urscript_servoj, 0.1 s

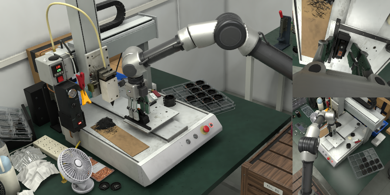R joints -40 47 67 0 66 41, 839 317 197, 0 0 -100, -1 -100 0, 52. Camera -223 1205 1043, 65 -58 -49, -70 -71 -9
servoj([-0.7002, 0.8157, 1.1737, -0.0019, 1.1497, 0.7102])
rq_move(136)

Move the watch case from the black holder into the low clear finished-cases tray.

servoj([-0.7025, 0.8038, 1.1533, -0.0018, 1.1820, 0.7124])
